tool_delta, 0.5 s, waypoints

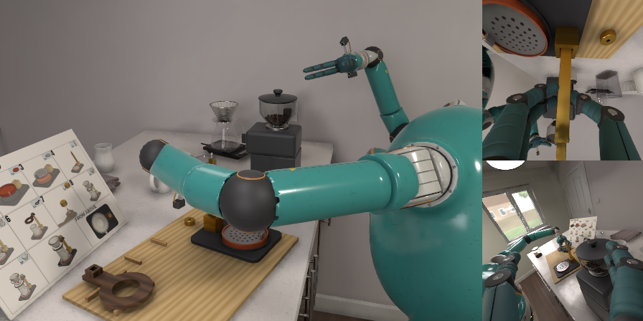R 255 187 1281, -77 7 -63, -59 30 75, 126, tips 0 -75 146, 12 74 147, -12 74 147. L -78 435 964, 42 61 68, -85 1 52, 12, tips 0 17 145, 12 -12 146, -12 -12 146. Base. Camera 579, 0 35 94, 100 1 0

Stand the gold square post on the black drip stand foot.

R500499500500500500500 L511499508500500500488t500477489i500519491m500519491 B500501500
